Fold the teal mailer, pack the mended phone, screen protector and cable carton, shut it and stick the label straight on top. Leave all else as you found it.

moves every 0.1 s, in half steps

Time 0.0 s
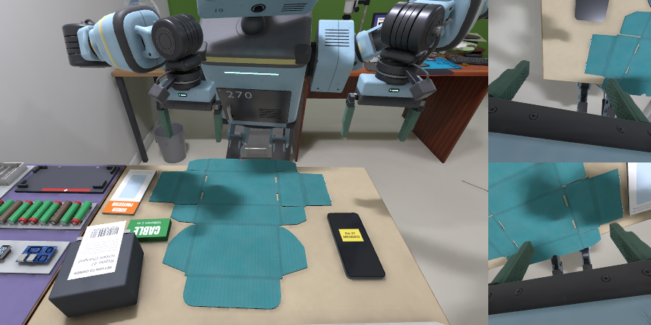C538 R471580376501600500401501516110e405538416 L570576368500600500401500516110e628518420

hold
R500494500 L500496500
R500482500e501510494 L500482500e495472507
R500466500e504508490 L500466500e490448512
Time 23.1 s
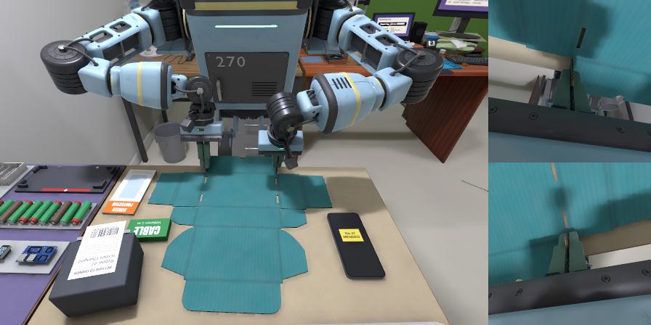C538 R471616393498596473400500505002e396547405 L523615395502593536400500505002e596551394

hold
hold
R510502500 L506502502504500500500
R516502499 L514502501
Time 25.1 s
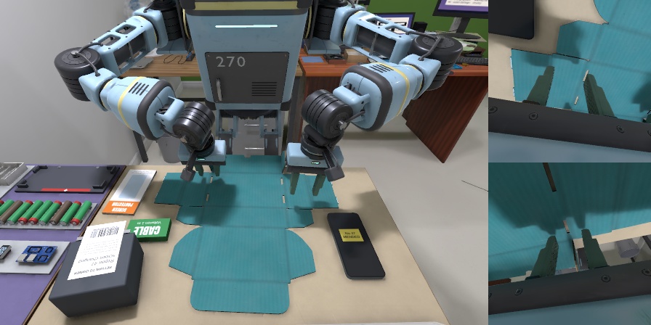C538 R474615386501594534400500504041e406549400 L536610357493600504400493504044e603544396

R484438437464500499500 L526510449486500507500
R471460425468502497500 L509504482
R459488420472502493500
R451508416476500493503e471494515
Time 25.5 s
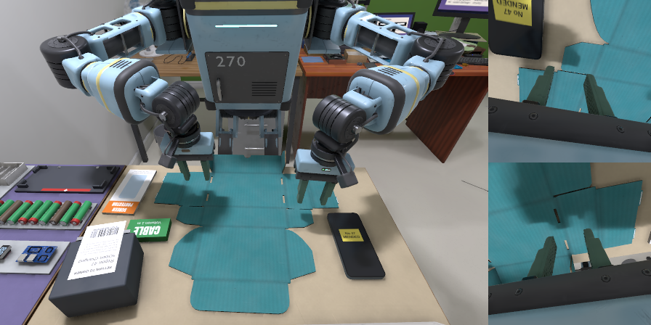C538 R468608370505599511400504505044e400543402 L539610353491600500401491505044e605545397

R449516416478500493500e473498515
R453514420480502493500e478502513
R470508451486502495500
R489502482494500498500
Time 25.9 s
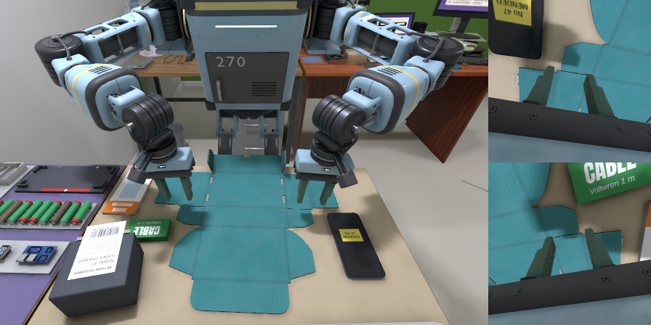C538 R460611357509600500401509504044e395543405 L539610353491600500400491505044e605545397

hold
hold
hold
hold
R504536498 L494534494
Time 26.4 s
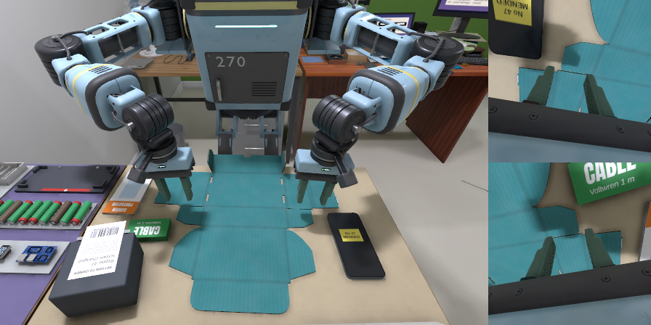C538 R460611357509600500400509504044e395543405 L539610353491600500400491505044e605545397

R508566494 L490566490e478526493
R508566496 L492566492
R504536498 L496536494
R500516502 L500516500
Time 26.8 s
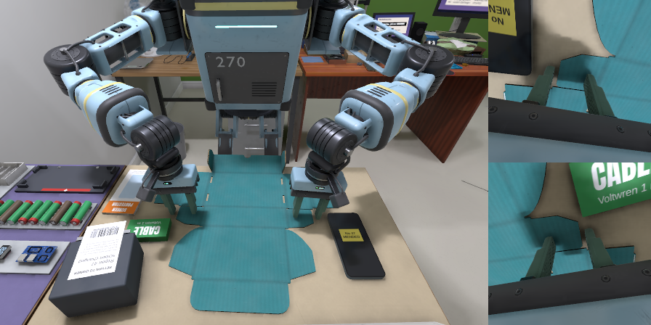C538 R461622356509600500400509504044e398549404 L537622351491600501400491505044e602550396

hold
R500504500
hold
hold
R506502500 L494504502
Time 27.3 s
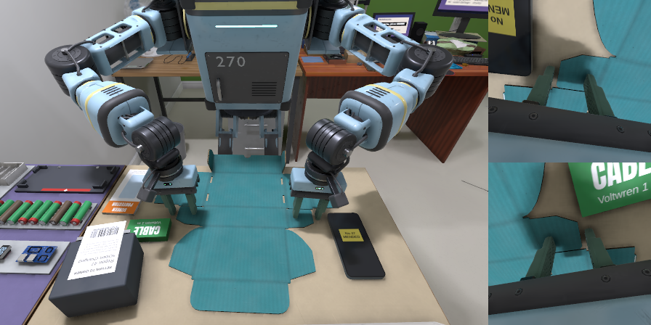C538 R461622356509600500400509504044e398549404 L537622351492600500400492505044e601550396

R512502498 L488502502
R518502497 L484502503
R516502499 L484502501
R510498500 L488498500
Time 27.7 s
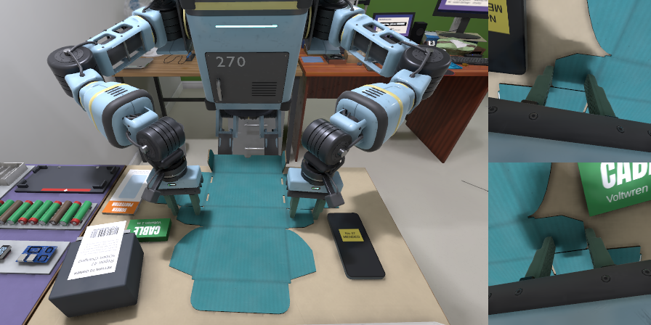C538 R463622356508600500400508504045e400549403 L535622351493600500400493504046e600550395

R508492500500500496500 L490494500500500504500
R508482500500500490500 L490482500500500512500
R510472502499500482500 L490472500501500518500
R514466501499500476500 L486464503501502524500
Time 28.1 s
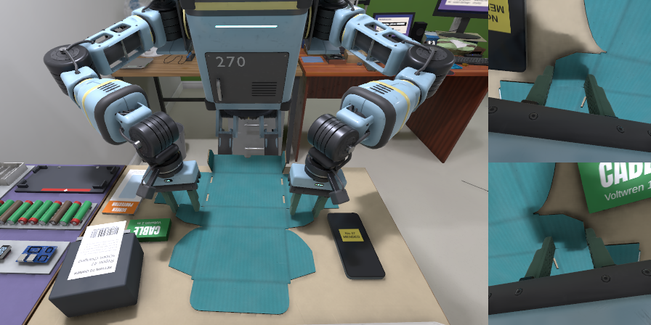C538 R463618356515599500401515505045e398549404 L535618351486599501401486504046e602549396

R516462499497500474500e473492515 L482462503501502526500
R522462499497500474500 L478462503501500526500
R526462499499498474500 L474464503501500526500
R532468499499498476500 L468470503503502524500
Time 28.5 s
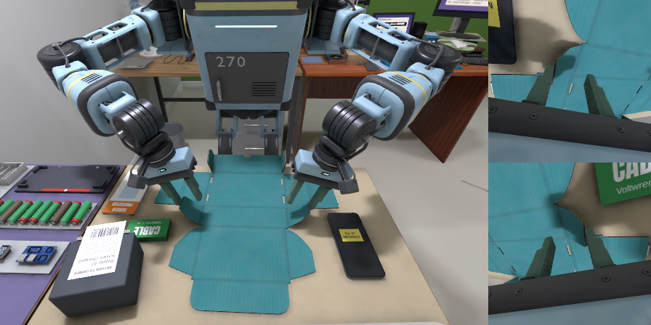C538 R467610356531595499405531504045e393547407 L532610351469595501405469504045e607549399

R534474499499500482500 L464476503503502518500
R540486498500500490500 L458486504500500512500e488498492
R544496498 L456498504500500506500
R544512498 L454514504
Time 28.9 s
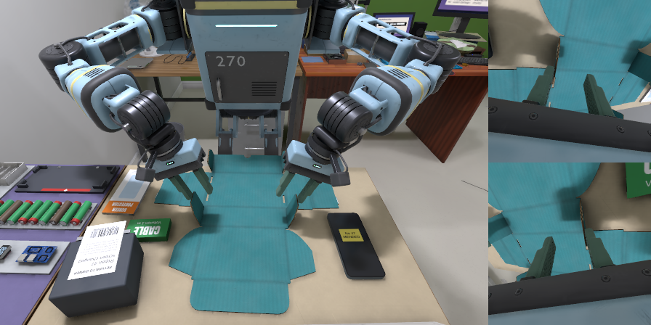C538 R475606355536593498407536504044e395547406 L524605352463593501407463504044e605548398

R542528498502500500500 L456530504502500498500
R538546499502500504500 L460548504502500496500
R534562499 L466564503502500496500
R528574499 L474574503
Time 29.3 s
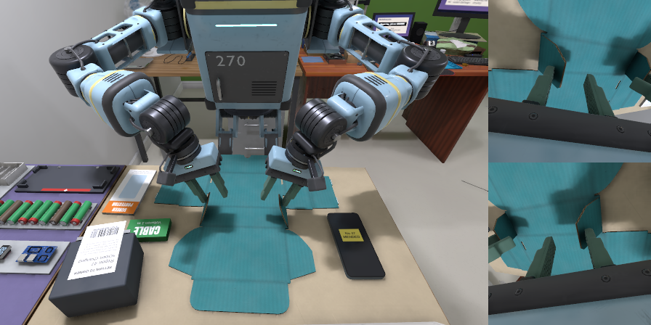C538 R482613356534594499406534505044e402549402 L516613353466594502406466504044e598550395

R528562497502500502500 L470554497500500500500
R522520497 L478522499
R512520504 L488520504
R506514500e504500500 L494514502
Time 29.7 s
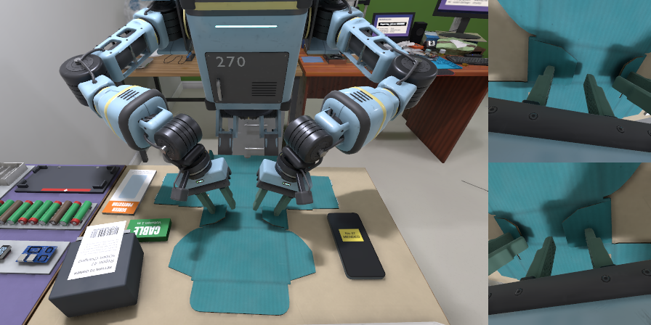C538 R486619355534594499406534504044e406554401 L512618353466594501406466504044e594554394

hold
hold
R500502500
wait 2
R490486500506498510500 L508488498510504488500
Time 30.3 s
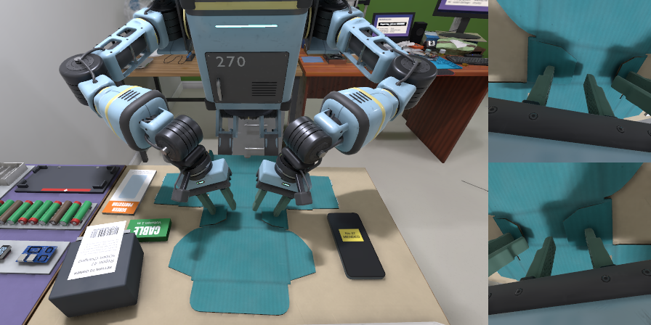C538 R486619355533594499406533504044e407553401 L512618353467594502406467504044e594554394

R478474501515496521492 L520474497521506475492
R464484499521496531500 L538484495529506467500
R452510500525496535479 L552508496535506463486
R450526494523498533500 L552522494533504465500e435492486
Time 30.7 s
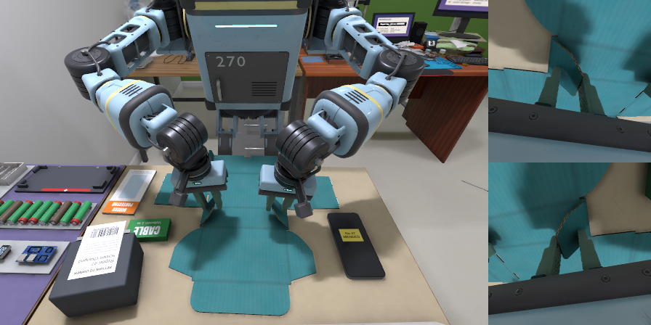C538 R479616355512598515401511505023e414548397 L519615352490596524401489505024e583550390

R450530490517498529493 L552530490525502469490e442498490
R470526491509498518500 L538530493513500479500
R492506492502500506500 L516516497504500492483
R498498500 L502498500
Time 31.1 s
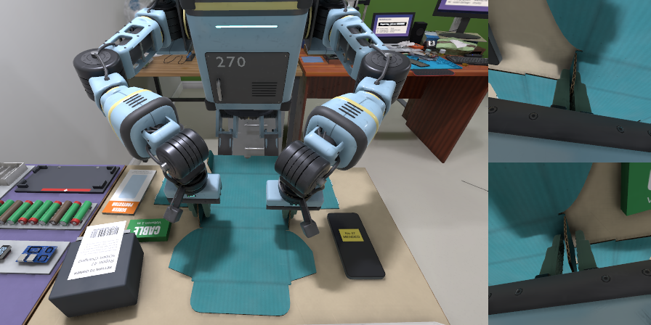C538 R473620353501598521400500505018e419549395 L525619351501595532400500504003e575550388

hold
hold
L500500498498500500500
R500498506 L500498500486500501500
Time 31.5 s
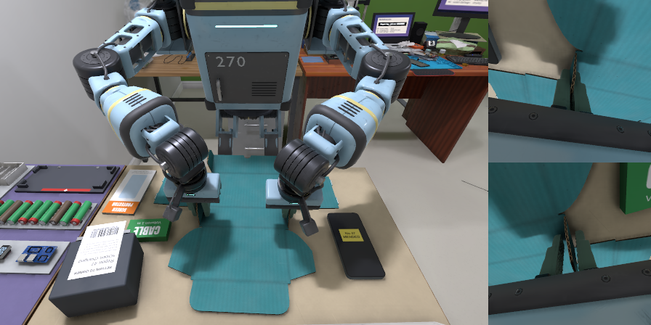C538 R473620354501598521400500505018e419548396 L525619351501595531400500504003e575550388

R500492512 L500492504470500501500
R503486518 L502490506454502502500
R503486522 L502488508446502502500
R501488528 L502490512438502504500
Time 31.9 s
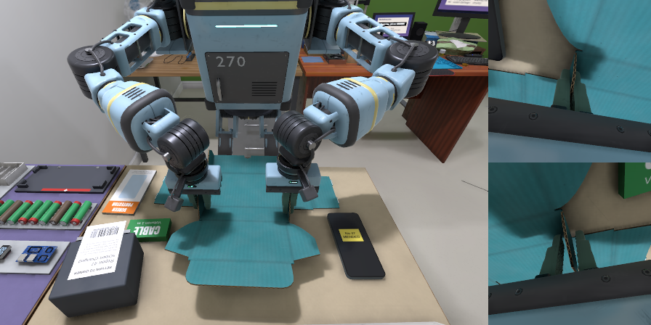C538 R473617358501598520400500505018e416547396 L526617352501600497400501504003e589546390

R501490532 L501490514430502505500
R501494532e482490505 L499490516432502505500e545492516
R501498528502500500482 L499492516440502504500e526502511
R501500518 L496496510458502504500
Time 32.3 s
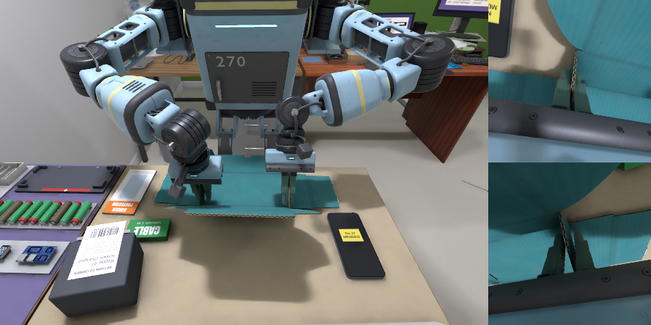C538 R474616364501598521400500505008e412546397 L526615356497588452400500505003e599544394

L498500504482500501500
R502498502
hold
hold
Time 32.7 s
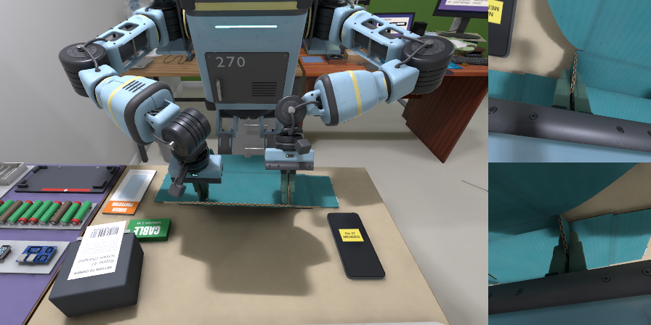C538 R473616365501598521400500505002e411546397 L525615356498586450400500504003e600545394

L500502498498500500520
hold
hold
L500500500
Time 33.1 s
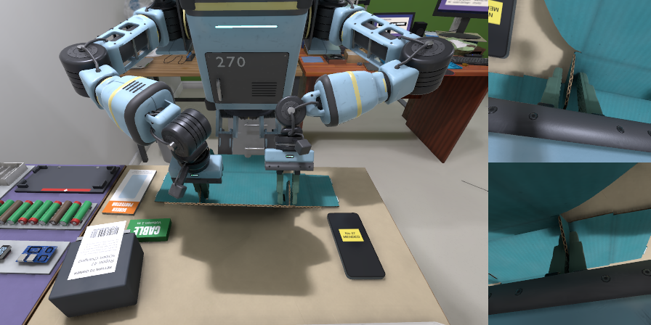C538 R473616365501598522400500504002e412546397 L525615356498586449400500504023e600545394

L500498502500500500505
R500504502484500501500 L501474522506500500500
R500506506464500501500 L504438552518500499507
R498508510450500502500 L505422572524514493500
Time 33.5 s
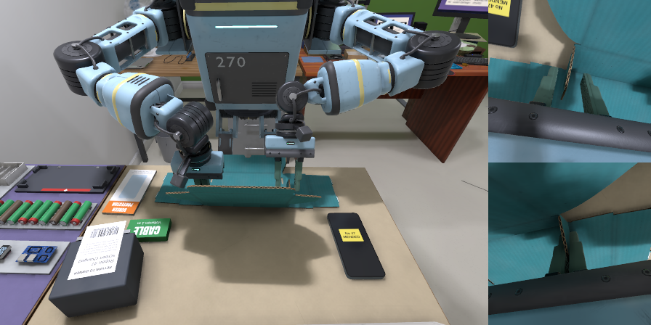C538 R474617365500600505400500504002e408545398 L526606363498590456400500506035e601542395

R498510512444500502500 L505432580528532487509e514442503
R500512512444500502500 L505454574527552481500e512448504
R500510508446500504500 L507476566523570477509e506462504
R500510506454500502500 L506490560521580475500e502472502
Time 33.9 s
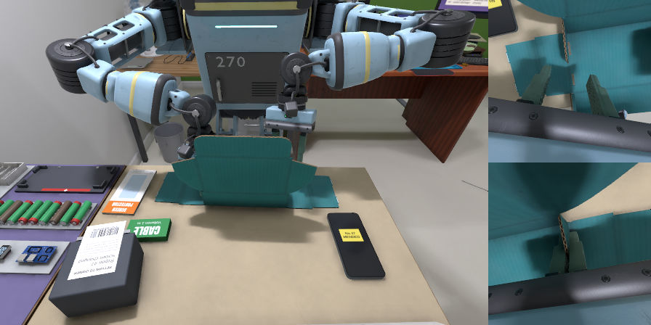C538 R474619368498594465400500505002e402545401 L527598378496596474412510547053e604532396

R500506504464500501500 L504492556521582475507e494476498
R500504502478500501500 L502498550519582479500e496484498
L504508540517584485507e498492500
L503512534516584487500
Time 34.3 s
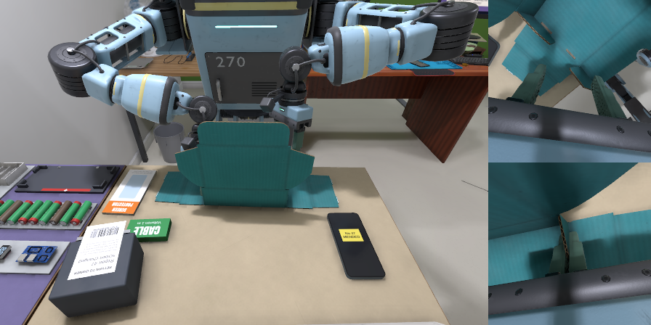C538 R474619368498588453400500505002e401547402 L527598388498599488458510590067e604528395

L501514530514584489500
L501526524512570492500
L503544516510550494500
L502540498506528496500
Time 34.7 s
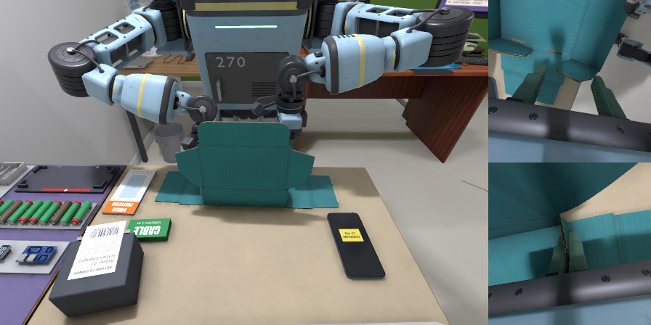C538 R474619368498589454400500505002e401547402 L528605392500600496503504600067e603531395

L499518478502510500503
L497502466502502500500
L499496462e494492498
L498500458500498500500e496492498
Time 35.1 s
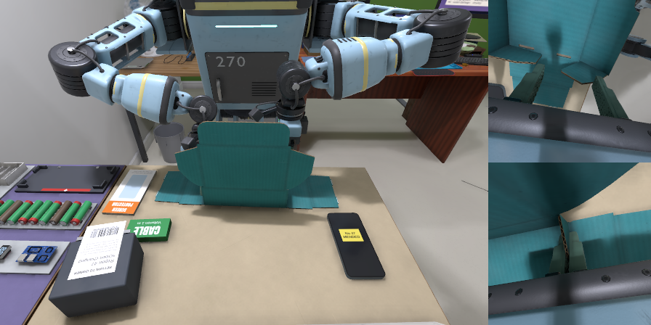C538 R473619368498589454400500505002e401547402 L527604386500600499505501600070e602531394

L498506456
L498514458500498500500
L498520460
L501524464498500500500
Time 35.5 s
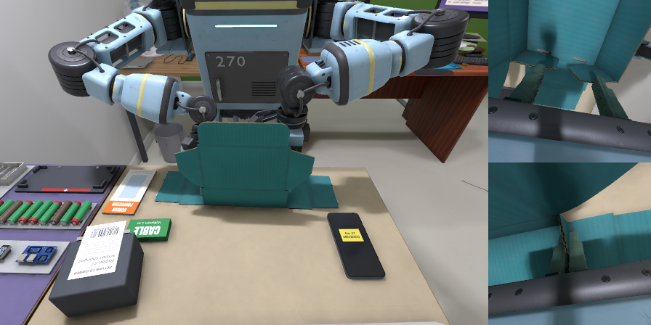C538 R473619368498589454400500505002e401547402 L527605378500600501505499600070e600531393

L501528472498500500500
L503526484
hold
hold
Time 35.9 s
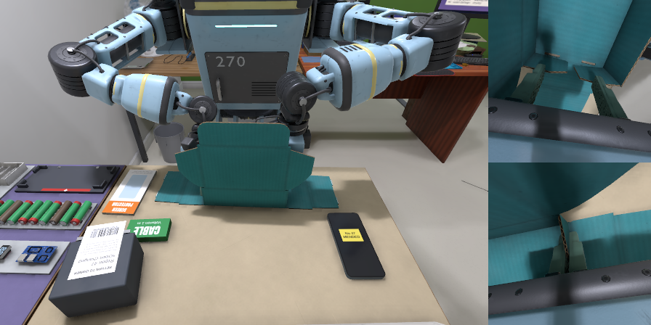C538 R473619368498589454400500505002e401547402 L526606374500600502505498600069e599533393

hold
R502500504498502500522
R502494508500504500500
R501468516510502498500
